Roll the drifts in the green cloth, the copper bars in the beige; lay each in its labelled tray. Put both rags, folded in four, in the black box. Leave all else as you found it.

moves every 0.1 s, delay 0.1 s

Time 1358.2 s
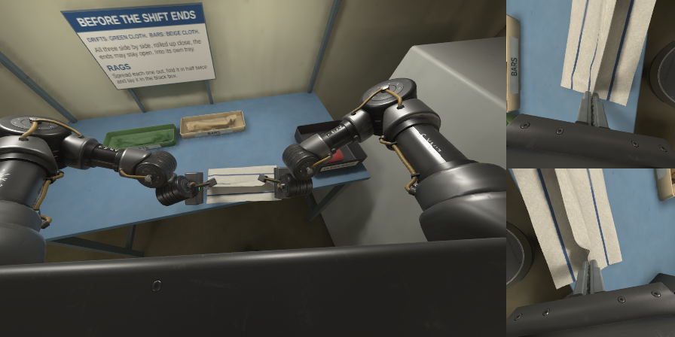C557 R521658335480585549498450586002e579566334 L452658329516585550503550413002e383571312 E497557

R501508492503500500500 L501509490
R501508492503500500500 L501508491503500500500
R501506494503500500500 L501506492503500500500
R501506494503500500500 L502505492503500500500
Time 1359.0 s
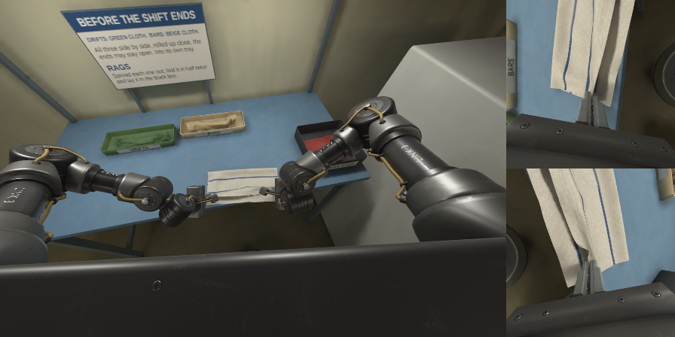C557 R521664329480580556498443582002e575575333 L453663322515581556502557418002e377584302 E497557

Le496504494
hold
hold
hold
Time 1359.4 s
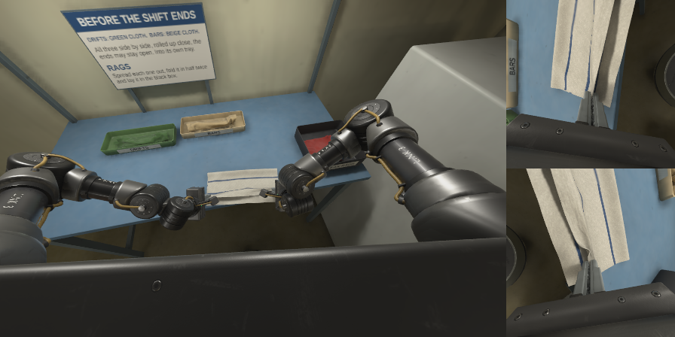C557 R521664329480580556498442582002e574575333 L453663321516581557502557418002e375585300 E497557

hold
R499500500500500500510 L500500500500500500510
R500501500500500500508 L501500500500500500508
hold
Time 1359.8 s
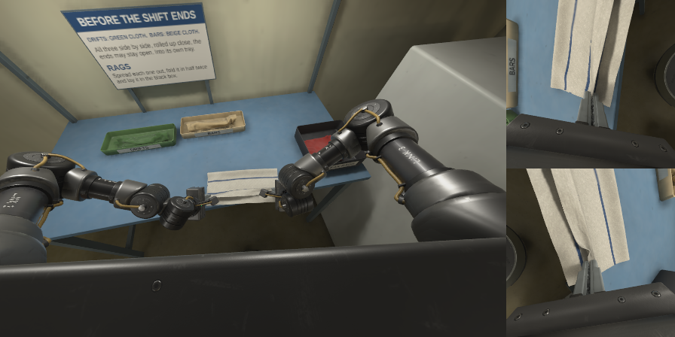C557 R521664329480580556498442582012e575575333 L453663322516581557502557418012e376585301 E497557

L500500500
hold
hold
R500500500500500500510 L500501500500500500510
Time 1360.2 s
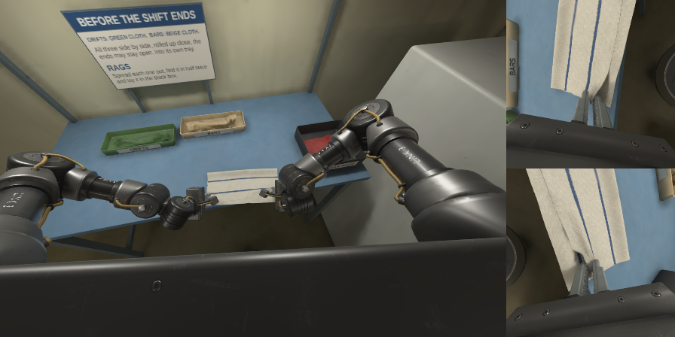C557 R522664329480580556498442582010e575576333 L453663322516581557502557418010e376585301 E497557

hold
hold
hold
R500503499500500500511 L500501500500500500510
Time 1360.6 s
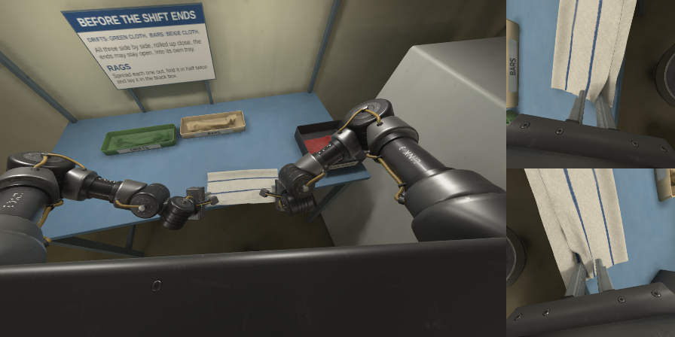C557 R522663330480580557498442581019e575575333 L453663322516581557502557418019e376585301 E497557

hold
hold
hold
R500504498 L500503500
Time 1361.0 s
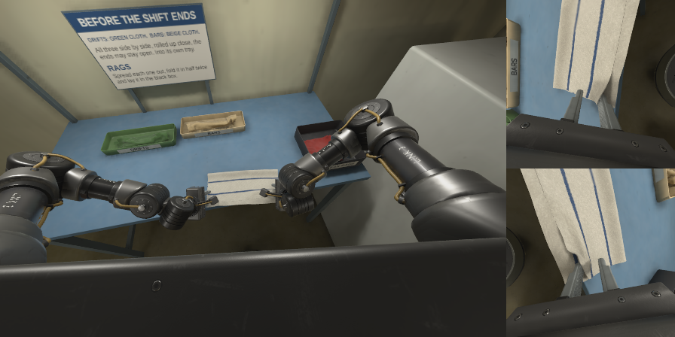C557 R522663330480579557498441581028e575575333 L453663322516580557502558418029e376585301 E497557

R500501495 L501499498499500500500
R500496493499500500500 L501495495498500500500
R499490493499500500500 L501492495
R500488493499501500500 L500491494e523482525
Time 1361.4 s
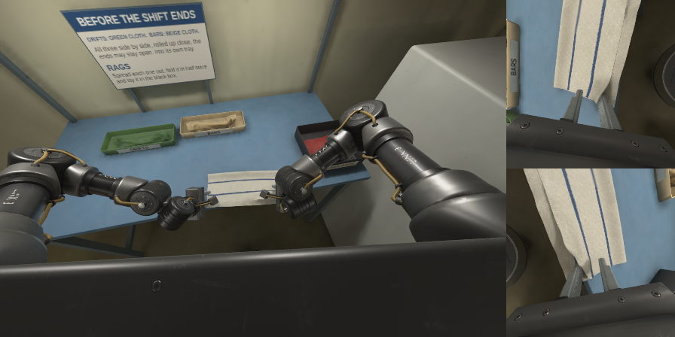C557 R522661327480580556498443582030e569575333 L454660320516581556503557418030e379581305 E497557

R500489492499501500500e463482505 L501491493498500500500e534478533
R500490493499500500500e457475505 L500491494e545471537
R500490494e455473502 L499492495e555467540
R501490494499500499500e455475499 L498492496e564463537
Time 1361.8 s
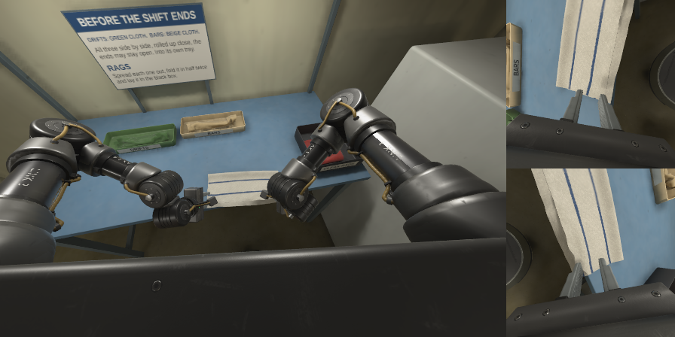C557 R521656324479581555498444583030e553567335 L454656317517582555503555417030e396571319 E497557

R501490493e456477496 L499492496499500501500e571462533
R501491493e461481494 L498492497e570465525
R501494496e476489496 L497494499499499501500e546478513
Re492495499 Le519491504
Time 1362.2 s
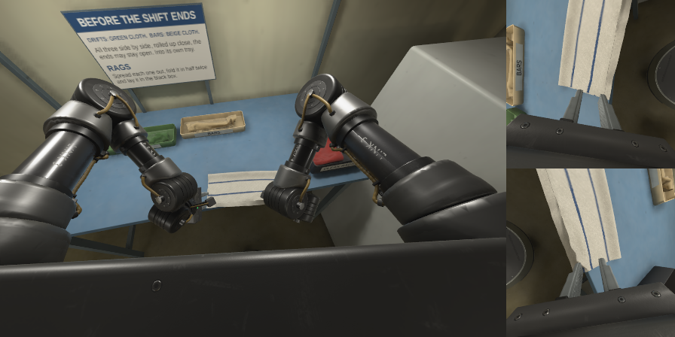C557 R522652321480582554498444583030e537559333 L454653316516582554502555416030e420559329 E497557

hold
hold
L500501501
hold
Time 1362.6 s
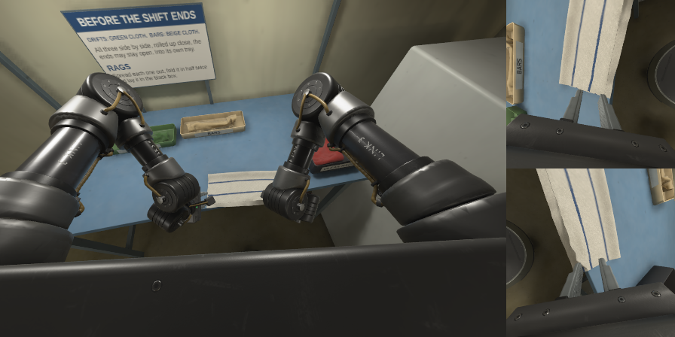C557 R522652321480582554498444583030e537559332 L453653316516583554503554416030e421558329 E497557

hold
B500500497
B500500491
B500500482
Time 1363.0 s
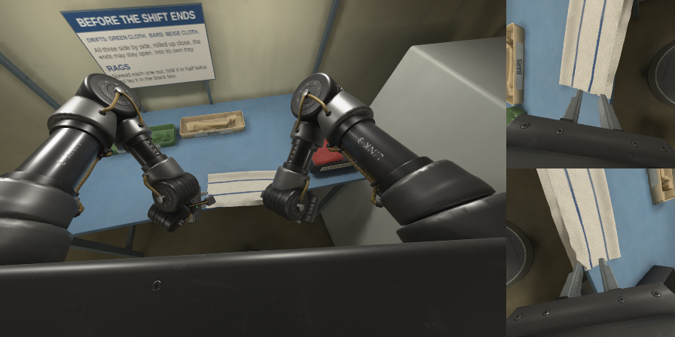C557 R522652321480582554498444583030e537559333 L453653316516583554503554416030e421558329 E497557

B500500472
B500500462
R502500499499501500500 L502500500 B500500455
B500500448
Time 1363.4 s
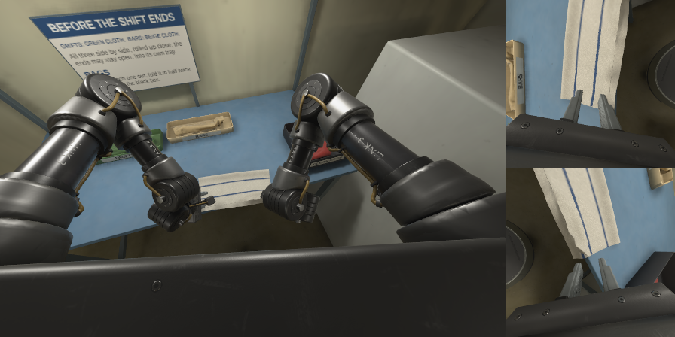C557 R522652321481582554498445583030e537559333 L454653316516583554503554416030e421558329 E497557

B500500441
B500500434
B500500429
B500500426
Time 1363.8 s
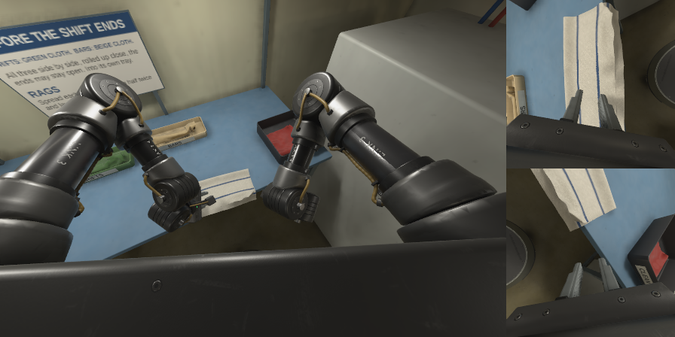C557 R522652321481582554499445584030e538559333 L454653316516583554503554416030e421558329 E497557

R501501500 L501501500 B500500422
B500500421
B500500418
L500500500 B500500418
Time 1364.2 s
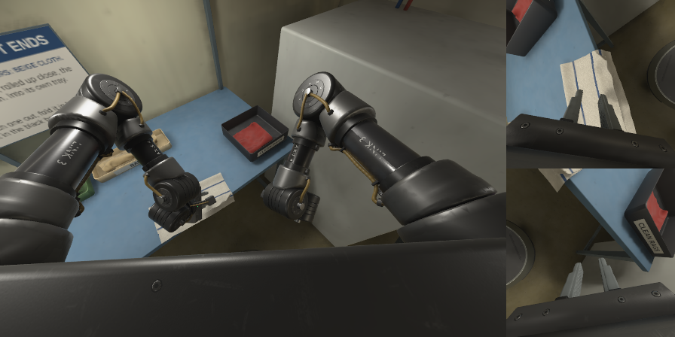C557 R522652321481582554499445584030e538559333 L454653316516583554503554416030e421558329 E497557

B500500419
B500500422
B500500425
B500500429
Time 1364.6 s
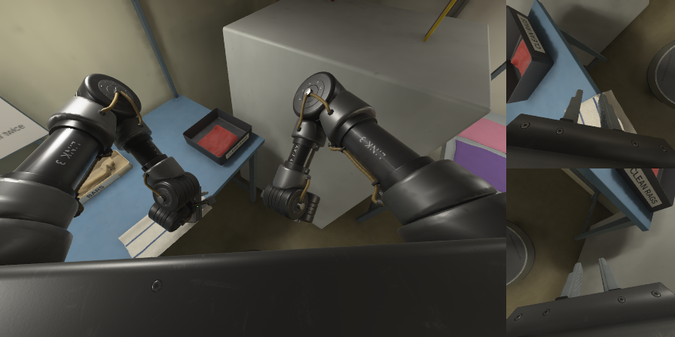C557 R522652321481582554499445584030e538559333 L454653316516583554503554416030e420558329 E497557

B500500435
B500500440
B500500448
R499500500 L499500499 B500500456
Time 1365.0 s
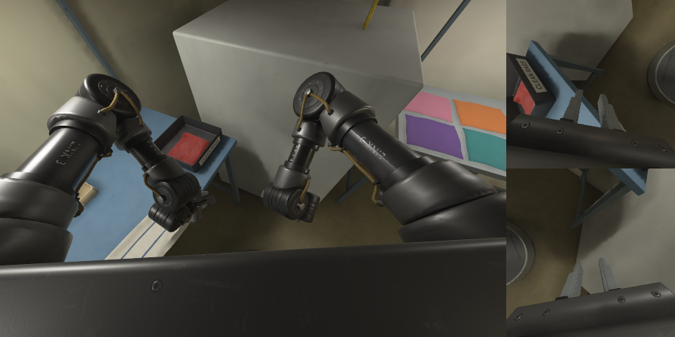C557 R522652321481582554499445584030e538559333 L454653316516583554503554416030e420558329 E497557

B500500464
B500500472
B500500481
R499500500 B500500490
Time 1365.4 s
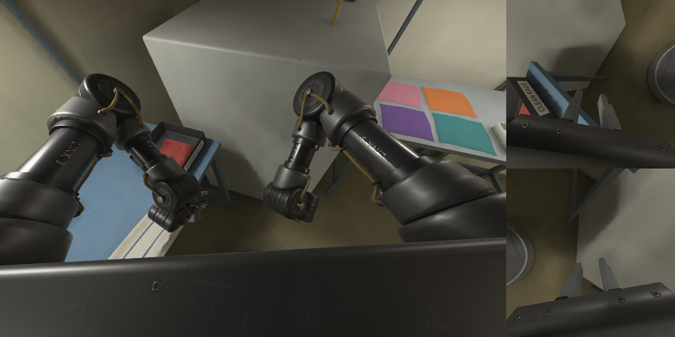C557 R522652321481582554499445584030e538559333 L453653316516583554503554416030e420558329 E497557

B495500498
B482500501
L499500498 B467500501
B456500501
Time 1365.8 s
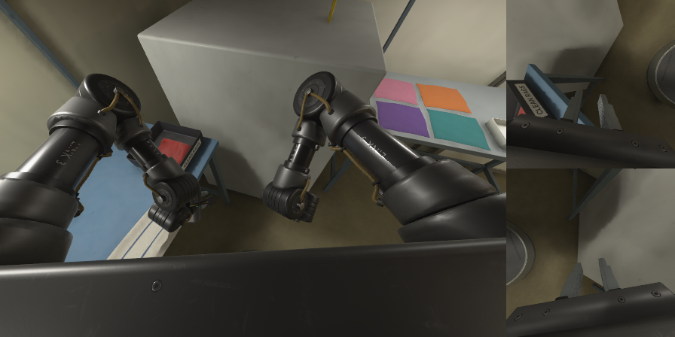C558 R522653320481583553498446584030e539559330 L454653315516583553503554416030e420558326 E497557

B452500501
B456500501
B469500500
B486500501
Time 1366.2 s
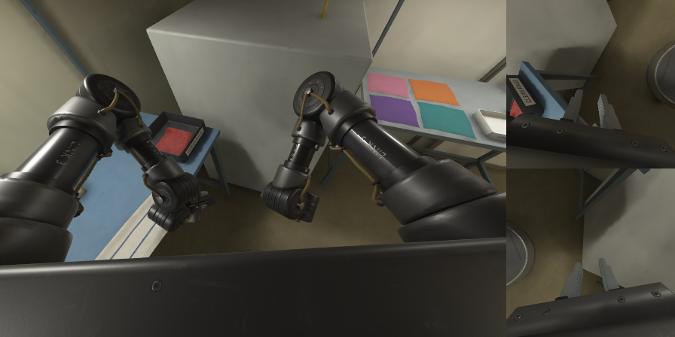C557 R522652322481582554499444583030e538559336 L453652317516582555503555417030e420559332 E497557

B498500506
B502500516
R499501501500499500500 B501500528
L498499497e508496500 B500500540
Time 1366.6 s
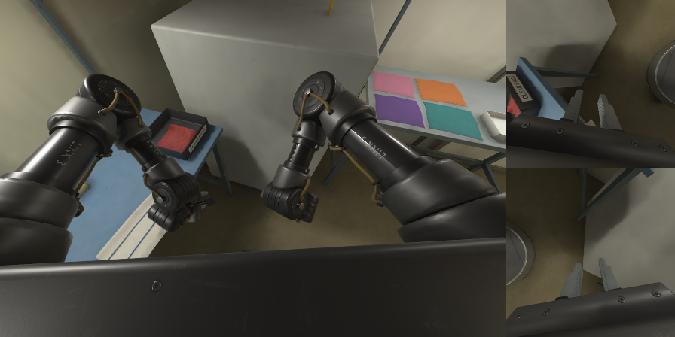C557 R522653321480582553498445584030e538559332 L453653315516583554503554416030e419558328 E497557

L498499496e509496501 B499500551
Le506498500 B500500560
R499501502 Le503499499 B500500567
L499501501e502500499 B500500572
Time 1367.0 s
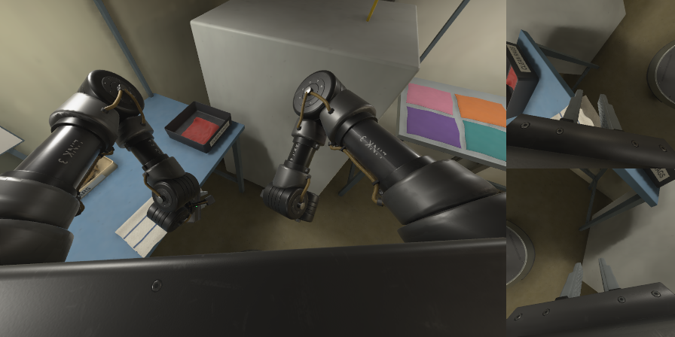C557 R522652321480582554498445583030e538559333 L453652316516583554503554416030e423557330 E497557

Le502499499 B500500575
R499499498 L499500498e501499499 B500500577
Le501500499 B500500577
Le500500499 B500500572
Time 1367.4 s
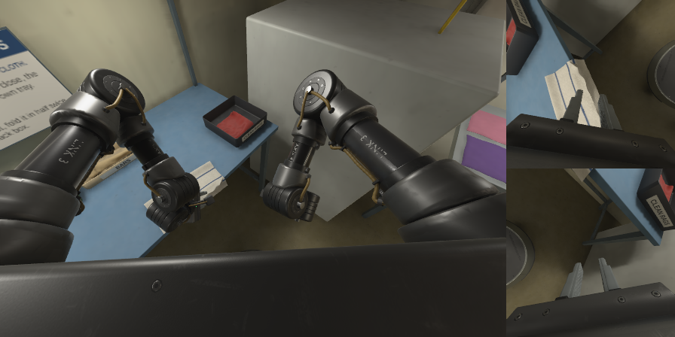C557 R521651321480582554498445583030e538558333 L453652316516583554503555416030e423556330 E497557

Le500500499 B500500567
Le500500499 B500500561
Le499500499 B500500552
Le498500498 B500500542
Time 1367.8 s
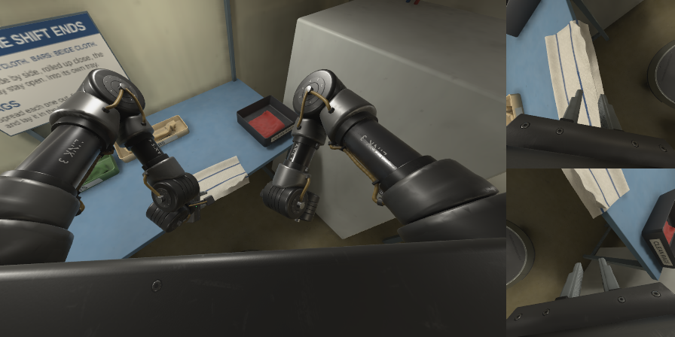C557 R521651321480582554498445583030e538558333 L453652316516583554503554416030e423556330 E497557

L501500500e498501498 B500500531
R502501500 Le498501498 B500500519
Le498501498
L502501500e497501499
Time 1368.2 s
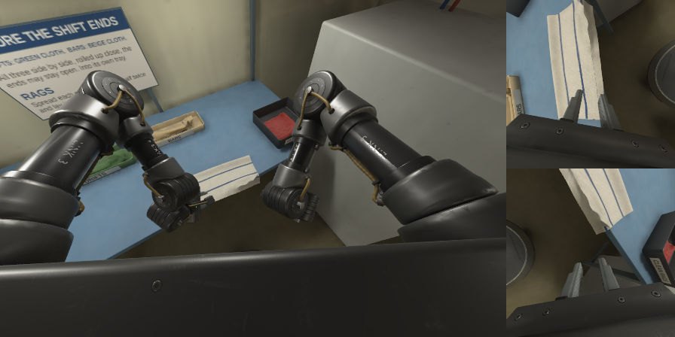C557 R522652321480582554498445583030e539559333 L453652316516583554503554416030e422557329 E497557

R501500500 Le498501499
hold
L500500500
hold
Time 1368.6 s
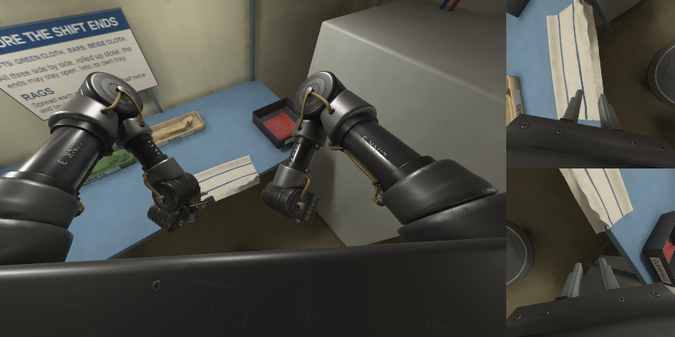C557 R522652321480582554498445583030e539559333 L453653316516583554503554416030e421558329 E497557

hold
R501501500 L501500501500500500503
R501502501499496500500e530499507 L504500504498500501500e480503495
R501502502499493501500e569504512 L506500509496500502500e469505494
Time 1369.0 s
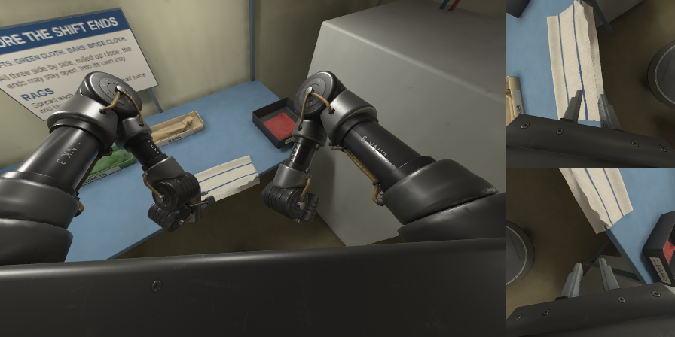C557 R522652321479582553496445584030e543559334 L454653316515583553502554416032e418558329 E497557

R501501505499491502500 L508500512495500503500e471503494
R502501506499491502500 L510499513495500503500e482502495
R503500506500491501500e607535481 L511499513495500503500e491499499
R503500505500490501500e593535471 L510499512495500503500
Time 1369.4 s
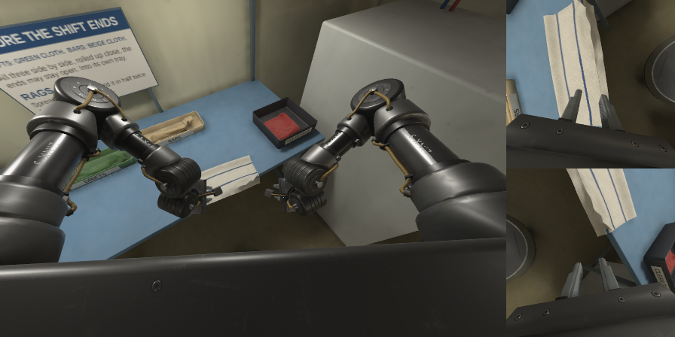C557 R522653324472583549487446583030e583568333 L457652322511588547500547412033e410559327 E497557

R502499506500489501500e578528467 L508498513495500503500
R501499507499488502500e562520468 L509499514494500503503
R502500509499485503500e553512468 L513498520493500504500
R503502511499482503500 L517498523491500505503
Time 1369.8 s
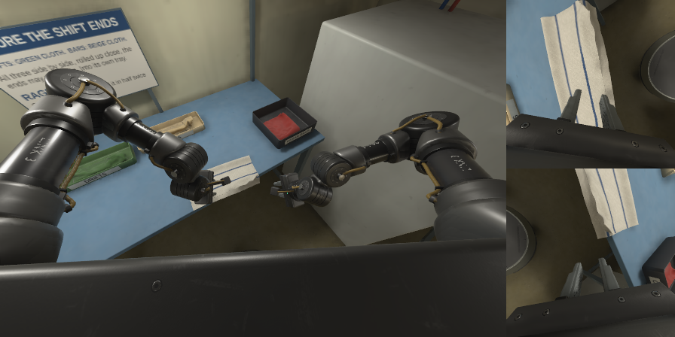C557 R524653327463583542473447581030e610576321 L462652328507592539498539408036e413554328 E497557

R504501512499481503500 L519497525490500506500
R504501511499481503500 L518497525490499506500
R504502511498480503500 L517497525490499506500
R503502509500482503504 L517498525491500505500
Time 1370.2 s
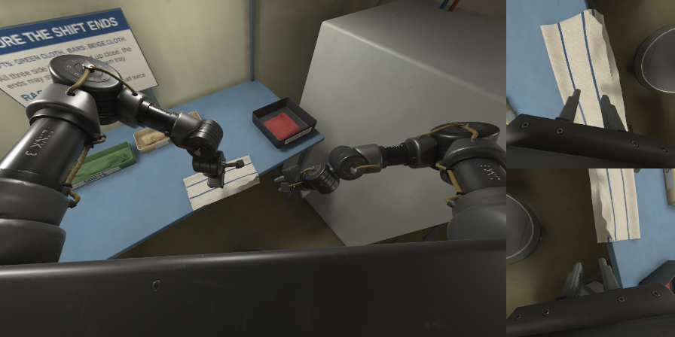C557 R525654332450582528453447571030e620575314 L470650339498597525496525403038e421549330 E497557

R500504507505489505500 L516501525492503503500
R498507503510496507508 L515503525494506501503
R497508501513499507500 L514504524495507500500
R497508501514500507504 L515504524495507499500
